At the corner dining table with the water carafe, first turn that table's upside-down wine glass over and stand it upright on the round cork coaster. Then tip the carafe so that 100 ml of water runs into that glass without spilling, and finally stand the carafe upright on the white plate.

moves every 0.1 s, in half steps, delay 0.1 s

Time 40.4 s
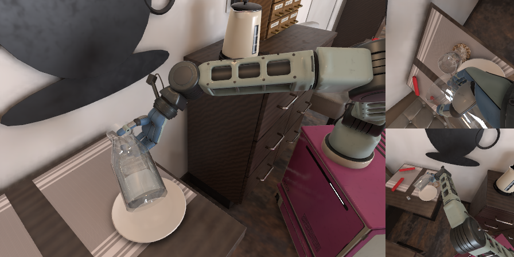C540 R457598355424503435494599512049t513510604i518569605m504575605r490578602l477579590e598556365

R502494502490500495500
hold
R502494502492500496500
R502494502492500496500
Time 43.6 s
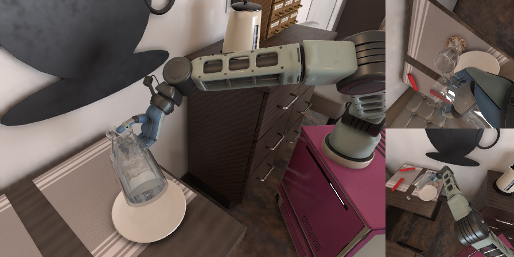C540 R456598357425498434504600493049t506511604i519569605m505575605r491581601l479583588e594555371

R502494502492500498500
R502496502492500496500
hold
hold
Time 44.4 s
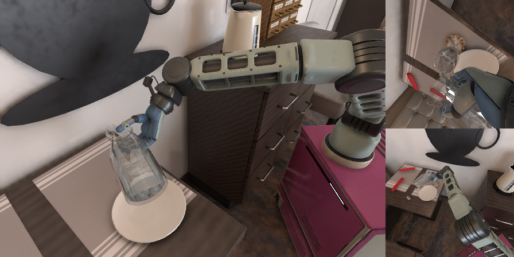C540 R456597357425497434505599489049t507511604i519569605m505575605r491581601l479583588e594555372

hold
hold
hold
hold
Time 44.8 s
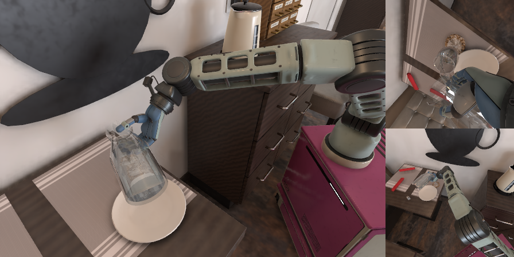C540 R456597357425497434505599489049t507511604i519569605m505575605r491581601l479583588e594555372

hold
hold
hold
hold
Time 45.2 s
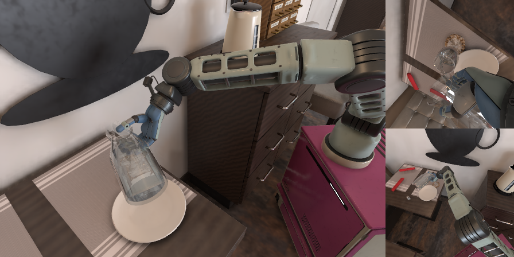C540 R456597357425497434505599489049t507511604i519569605m505575605r491581601l479583588e594555372

hold
hold
hold
hold
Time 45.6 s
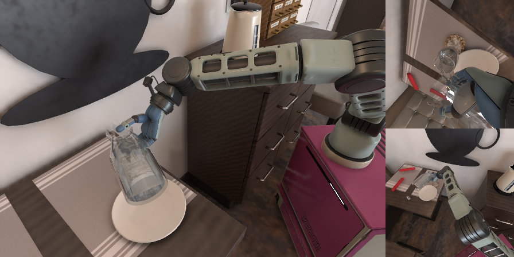C540 R456597357425497434505599489049t507511604i519569605m505575605r491581601l479583588e594555372

hold
hold
hold
hold
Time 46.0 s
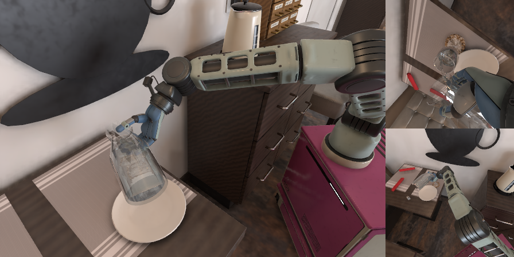C540 R456597357425497434505599489049t507511604i519569605m505575605r491581601l479583588e594555372

hold
hold
hold
hold
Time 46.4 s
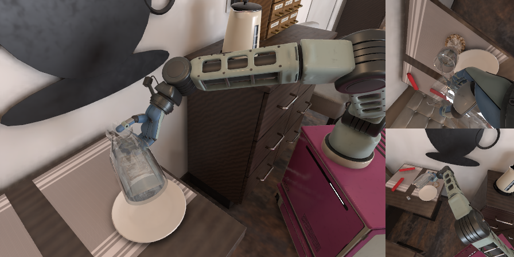C540 R456597357425497434505599489049t507511604i519569605m505575605r491581601l479583588e594555372

hold
hold
hold
R502496500498500498500
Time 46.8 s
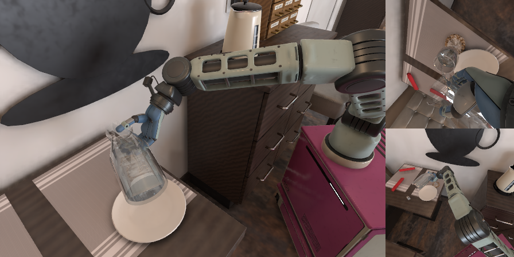C540 R456597357425497434505599489049t507511604i519569605m505575605r491581601l479583588e594555372

R502496500500500500500
R504494498504500502500
R504494498510500505500
R504496496512500507500e509506478
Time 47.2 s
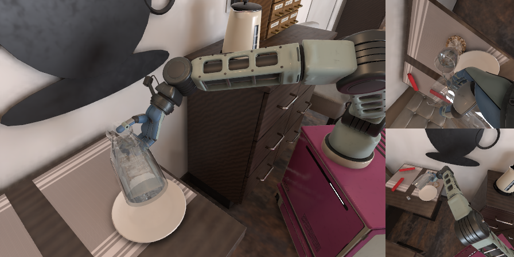C540 R456598356425499434503600495049t507511604i519569605m505575605r491580601l479583588e595555371

R504498496510500505500e507508480
R504496496508500502500e507504488
R502494500502500502500e502500498
Re500498502
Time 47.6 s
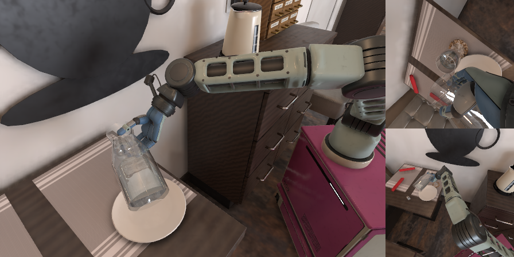C540 R457598356425501434499600503049t507511604i519569605m505575605r491581601l479583588e596556367

R502494502496500498500
hold
hold
R502496500
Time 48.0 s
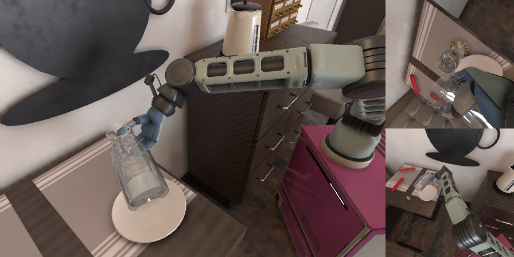C540 R457598356425501434499600503049t507511604i519569605m505575605r491580601l479583588e597556367

hold
hold
hold
hold
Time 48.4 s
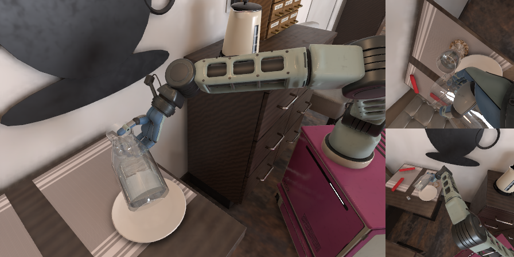C540 R456598356425501434499600503049t507511604i519569605m505575605r491580601l479583588e596556367

hold
hold
hold
hold
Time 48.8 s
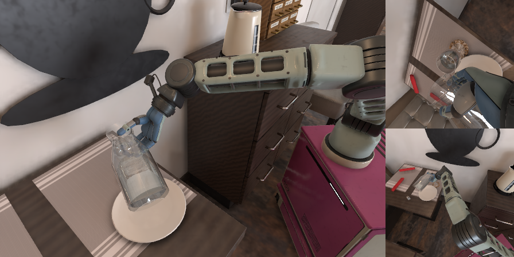C540 R456598356425501434499600503049t507511604i519569605m505575605r491580601l479583588e596556367

hold
hold
hold
R502494500500500500500
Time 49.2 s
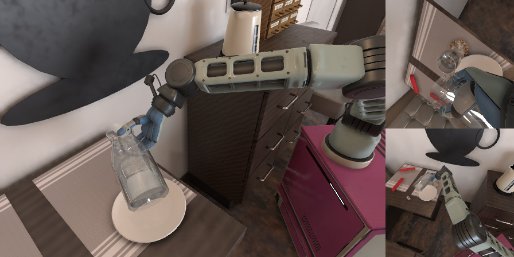C540 R456598356425501434499600503049t507511604i519569605m505575605r491580601l479583588e596556367

R504494498502500502500
R504494496506500504500
R506494494512500505500
R506494492516500507500
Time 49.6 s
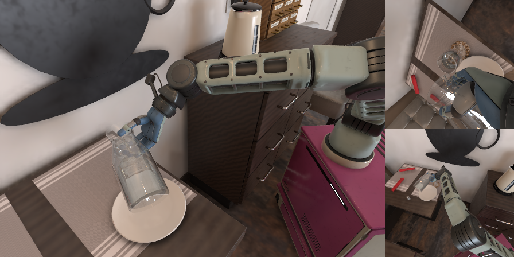C540 R457598355425502434495599509049t507511604i519569605m505575605r491580601l479583588e598556366

R509494488519500511500
R511492487523500513500
R513490483525500513500
R513488479527500515500
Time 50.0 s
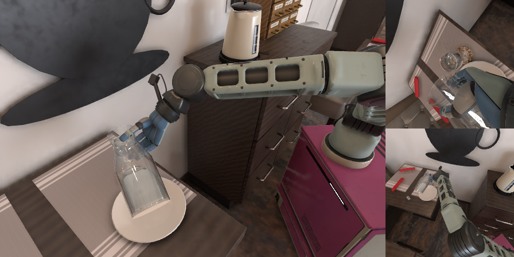C540 R459598352424508435484594531049t507511604i519569605m505575605r491581601l479583588e603557359

R513488475527500515500
R515486475527500515500e530518458
R517482477527498515500
R515480479525496515500
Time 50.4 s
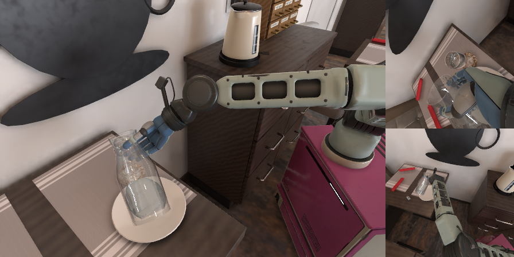C540 R461596346423513437472581551049t507511604i518569605m504575605r491580601l479583588e610560350

R511478485525496517500
R511474489525494517500
R508472492527492517500
R506472496525490517500e516496495
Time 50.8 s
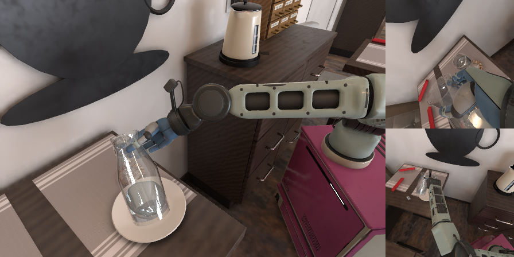C540 R463593344424516437461566564049t507511604i518569605m504575605r490580602l478582589e614561347

R506472496525488519500
R508474494525486519500
R512480493525488517500t507542486r500493501
R517492491525488517500e516484505
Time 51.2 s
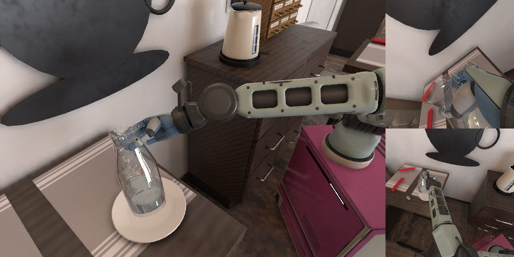C540 R465588342427519434445542572049t508510604i518569605m504575605r490579602l478582589e618557348

R519502489523488517500
R521512489521490515500
R521516487519492513500
R517518487513494511500t506542486r500495500l501498501
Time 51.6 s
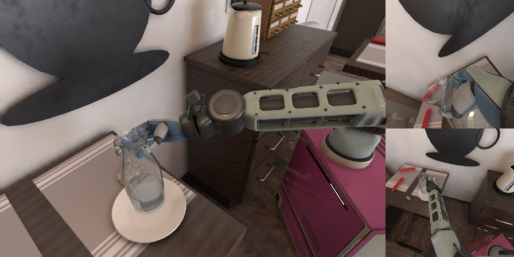C540 R469591339430522432435522573049t508510604i518569605m504575605r490579602l478581589e623564339

R515516491508496506500
R510512495504498504500
R504508500502498502500
Rt505542486r500494501l500499500
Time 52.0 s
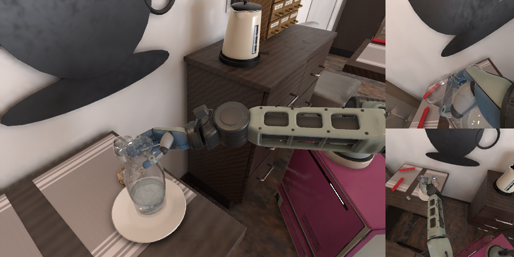C540 R470595337431522431433516572049t508510604i518569605m504575605r490579602l479581589e624573333

R502496502502500500500
hold
R504494502500500502500
R504494502500500502500t504542486r500496500l500499501
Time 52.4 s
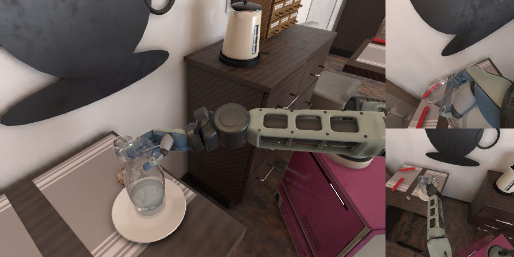C540 R470595337431522431433515572049t508510604i518569605m504575605r490579602l479581589e624574332

hold
hold
Rr500495500l499500500
hold
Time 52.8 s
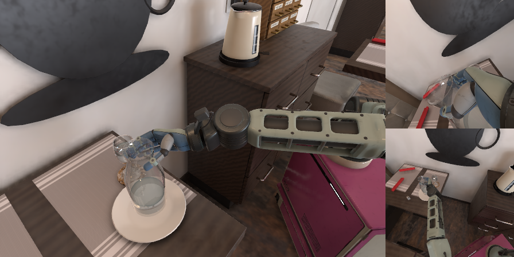C540 R470595337431522431433515573049t506511604i518569605m504575605r490580602l479582589e624574332

Rr500494500l499501500
R502494502502500500500
hold
R502496502
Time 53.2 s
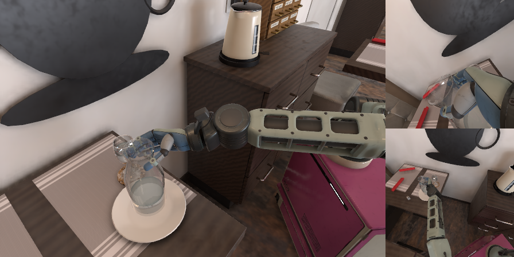C540 R470595337431523431433514573049t505511603i518569605m504575605r490580602l478583588e624574332

R504498502502500502500
R506502502504500502500
R506508500504500502500
R506512502504500504500
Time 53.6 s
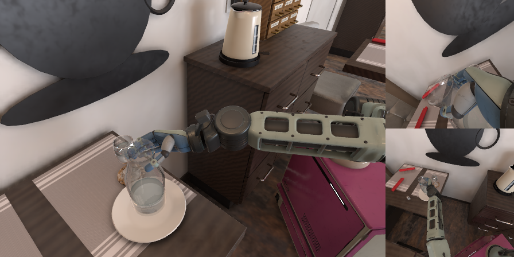C540 R471597337431523432433512573049t505511603i518569605m504575605r490580602l479583588e624577330

R504512502504500502500t508541487l499499501
R502506502
R502498502
hold
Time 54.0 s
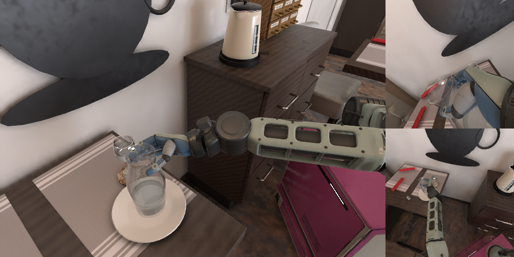C540 R471600337430524432432510573049t506511604i518569605m504575605r490580602l478583588e624581328

hold
hold
R502498502
R502504502500500502500
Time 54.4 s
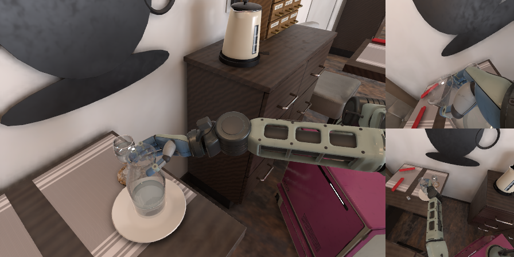C540 R471600337430524432432510573049t506511604i518569605m504575605r490580602l478583589e624581328

R502506502
R504506502
R504504502
R502506502500498500500t507541486l500501500
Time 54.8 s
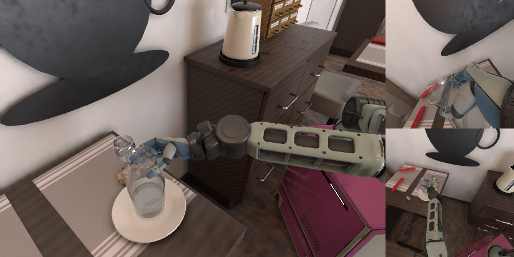C540 R471602337430523432432509573049t506511604i518569605m504575605r490580602l478583589e624584327

R502506502
R502506502
R502494500t505541486m500483498r500494501l500499501
hold
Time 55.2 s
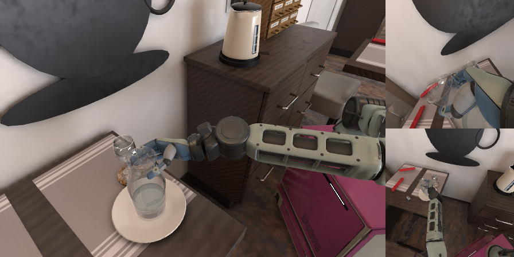C540 R471603338431523432432509573049t508511604i518569605m504575605r491580602l478583588e624585326

hold
Ri499474494r500495500l500501500
hold
hold
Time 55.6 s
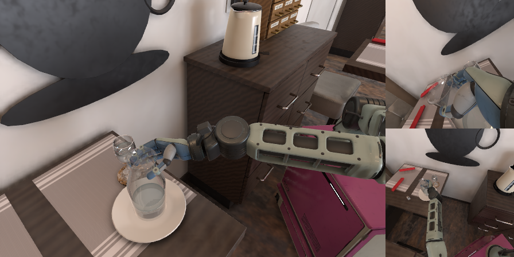C540 R471603337431523432432509573049t507511604i517569605m504575605r491580602l478583588e624585327

R502498502t502526495i500484498m500489499r500497500
Rt500505500i500497500m500498500r500499500
Rt500499500i500501500m500501500r500501500l500501499
Rt500498500i500502500m500503500r500503500l500503499
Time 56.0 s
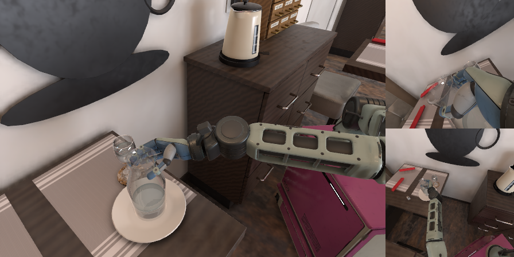C540 R471603338431523432432509573052t507509604i517571605m504576605r491581602l479583588e624585327

Rt500497500i500503500m500503500r500504500l500504498
Rt501493500i500505500m500506500r500506500
Rt503485500i501514500m500513499r500513497l499509494
Rt504481498i501522495m499520494r499515494l497516487
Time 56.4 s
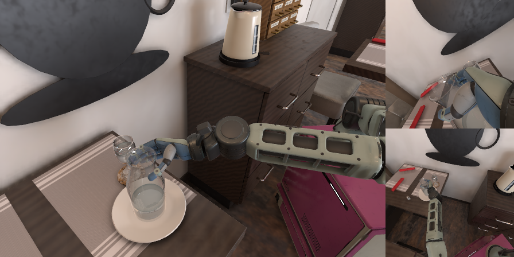C540 R471603338431523432432509573063t507504604i517577605m504582606r491586602l479586586e624585327

Rt504483496i501521492m499515494r499515492l496517485
Ri500507496m499509495l497510490
Rt502495498i500503498m500501500r500503499l499502497
Rm500497502r500497502l501497503
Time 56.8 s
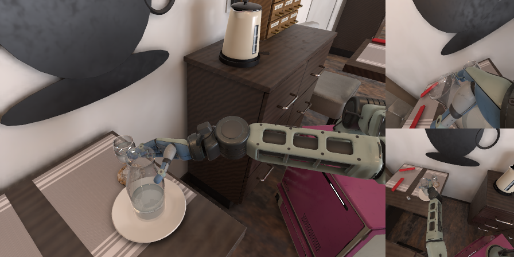C540 R471603337431523432432509573081t512484601i518594602m503599600r490603594l475602573e624585326

Rt501500500m500496503r500494504
Ri500503498r500494504l501495506
Ri500503498r500496503l501494505
Rm500499500l500494505
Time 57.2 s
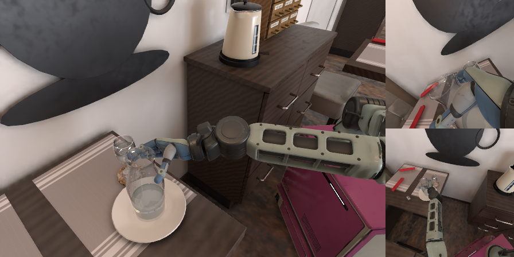C540 R471603338431523432432509573081t513484601i518593603m503596603r490597599l476597579e624585326

Ri500503498
hold
hold
hold
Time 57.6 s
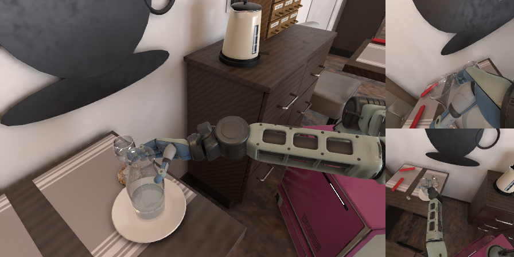C540 R471603338431523432432509573081t513484601i518593603m503595602r490596599l476593582e624585326

hold
hold
R504496504
R510494509
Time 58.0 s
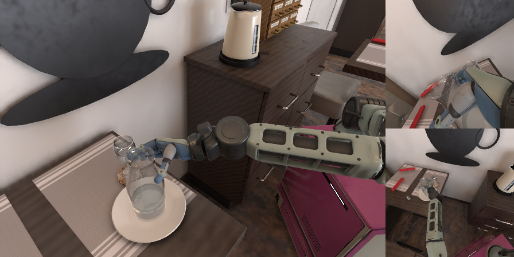C540 R471603338431523432432509573081t513484601i518593603m503595602r490596599l476593582e624585326

R517494515
R527492523
R536490534
R544484542
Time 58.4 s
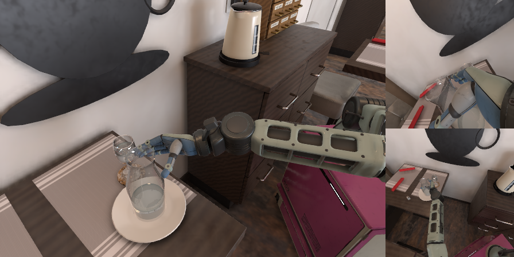C540 R475602341431523432432509573081t513484601i518593603m503595602r490596599l476593582e626585326

R549478551
R555468553498500500500
R555464553
R550462549
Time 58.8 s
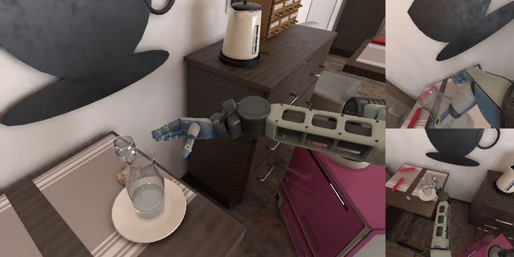C540 R486597352431523432432510573081t513484601i518593603m503595602r490596599l476593582e633581325

R542464542
R529476528
R517484519
R510492509
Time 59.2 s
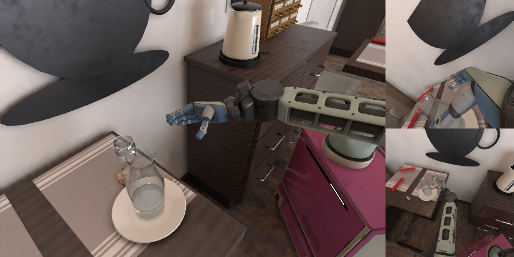C540 R494591360431523432432510573081t513484601i518593603m503595602r490596599l476593582e639573327

hold
R502496500
hold
hold
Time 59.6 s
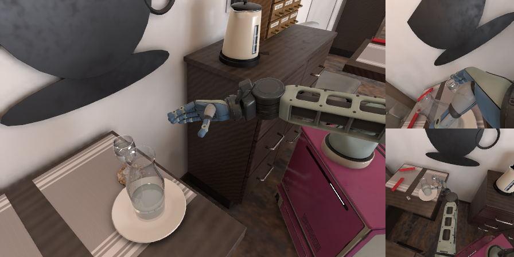C540 R494591360431523432432510573081t513484601i518593603m503595602r490596599l476593582e640573328

hold
hold
hold
hold
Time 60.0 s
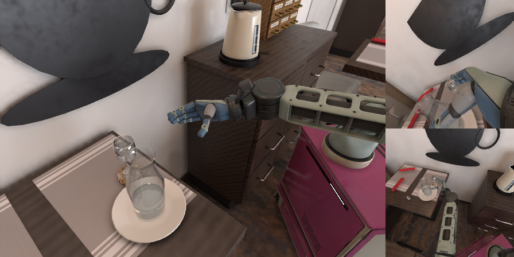C540 R494591360431523432432510573081t513484601i518593603m503595602r490596599l476593582e640573328

hold
hold
hold
hold
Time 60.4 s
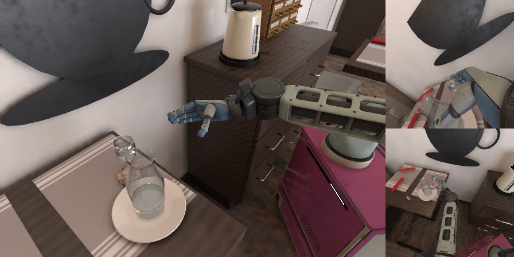C540 R494591360431523432432510573081t513484601i518593603m503595602r490596599l476593582e640573328

hold
hold
hold
hold
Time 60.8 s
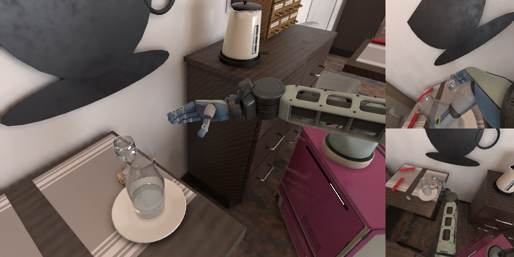C540 R494591360431523432432510573081t513484601i518593603m503595602r490596599l476593582e640573328

hold
hold
hold
hold
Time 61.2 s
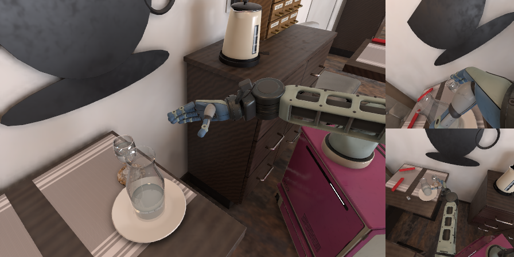C540 R494591360431523432432510573081t513484601i518593603m503595602r490596599l476593582e640573328

done
